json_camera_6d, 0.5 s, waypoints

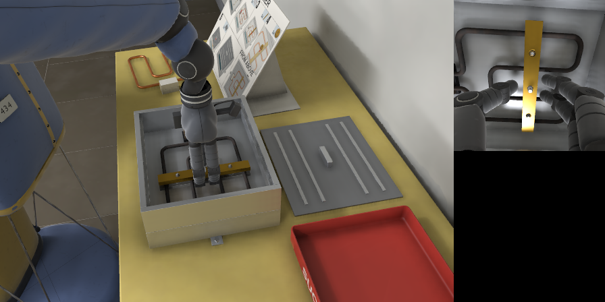R -50 38 999, 4 76 65, 18 63 -75, 38, tips 0 -31 176, 15 30 178, -15 30 178. Camera 1580, -5 -76 -65
{"arm": {"position": [-0.050, 0.038, 0.999], "rotation": [0.983, -0.148, 0.109, 0.179, 0.633, -0.753], "gripper": 0.038, "thumb": [0.000, -0.031, 0.176], "index": [0.015, 0.030, 0.178], "middle": [-0.015, 0.030, 0.178]}}

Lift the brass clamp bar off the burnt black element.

{"arm": {"position": [-0.049, 0.038, 1.000], "rotation": [0.983, -0.151, 0.107, 0.179, 0.634, -0.752], "gripper": 0.015, "thumb": [0.000, -0.019, 0.176], "index": [0.015, 0.017, 0.178], "middle": [-0.015, 0.017, 0.178]}}
